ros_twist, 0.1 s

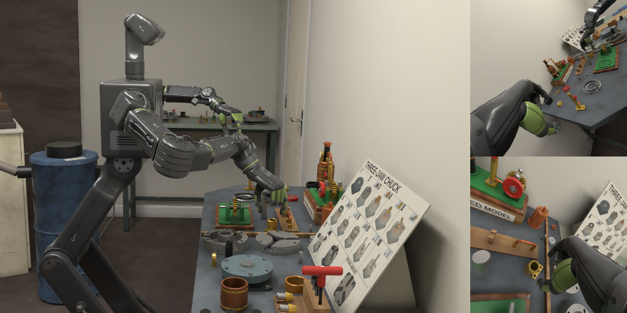R 467 -264 72, 4 0 -100, 93 -36 4, 34, tips 15 13 124, 15 81 125, 7 44 74, -10 40 66, -22 39 59. L 365 333 206, 27 -31 -91, -61 68 -41, 35, tips 15 -13 125, 15 -81 126, 6 -43 74, -10 -40 66, -21 -39 60. Base. Camera 305 -1729 546, 3 98 -21, 100 -3 3

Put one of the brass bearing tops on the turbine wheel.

right_twist: {linear: {x: 0.006, y: -0.012, z: -0.043}, angular: {x: -0.03, y: 0.13, z: -0.72}}
right_gripper: {position: 0.034}
right_thumb: {thumb_x: 0.000, thumb_y: 0.000, thumb_z: 0.000}
right_index: {index_x: 0.000, index_y: 0.000, index_z: 0.000}
right_middle: {middle_x: 0.000, middle_y: 0.000, middle_z: 0.000}
right_ring: {ring_x: 0.000, ring_y: 0.000, ring_z: 0.000}
right_little: {little_x: 0.000, little_y: 0.000, little_z: 0.000}
left_twist: {linear: {x: 0.000, y: 0.000, z: 0.000}, angular: {x: 0.00, y: 0.00, z: 0.00}}
left_gripper: {position: 0.034}
left_thumb: {thumb_x: 0.000, thumb_y: 0.000, thumb_z: 0.000}
left_index: {index_x: 0.000, index_y: 0.000, index_z: 0.000}
left_middle: {middle_x: 0.000, middle_y: 0.000, middle_z: 0.000}
left_ring: {ring_x: 0.000, ring_y: 0.000, ring_z: 0.000}
left_little: {little_x: 0.000, little_y: 0.000, little_z: 0.000}
cmd_vel: {linear: {x: 0.000, y: 0.000}, angular: {z: 0.00}}
